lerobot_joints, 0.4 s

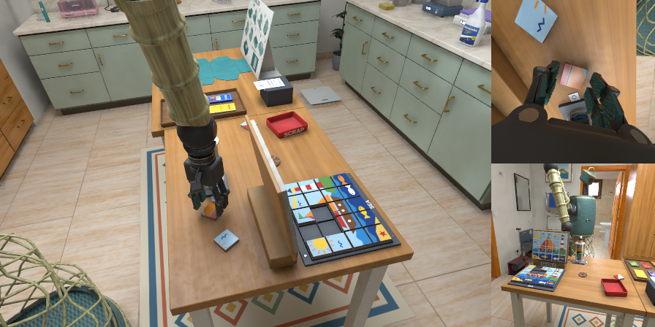R joints 138 29 -4 123 -62 -20 16, 568 -391 45, 0 0 -100, -36 93 0, 55. Torso joints 662. Base. Camera 238 -891 653, 53 57 -63, 70 -71 -6
{"j1.pos": 137.6, "j2.pos": 28.5, "j3.pos": -4.3, "j4.pos": 123.1, "j5.pos": -61.9, "j6.pos": -20.2, "j7.pos": 16.2, "grip.pos": 49, "t1.pos": 661.9, "forward.pos": 0.0, "left.pos": 0.0, "turn_left.pos": 0.0}

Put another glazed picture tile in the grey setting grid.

{"j1.pos": 135.3, "j2.pos": 27.3, "j3.pos": -4.6, "j4.pos": 122.5, "j5.pos": -62.5, "j6.pos": -17.8, "j7.pos": 17.3, "grip.pos": 49, "t1.pos": 661.9, "forward.pos": 0.1, "left.pos": 0.0, "turn_left.pos": 0.0}
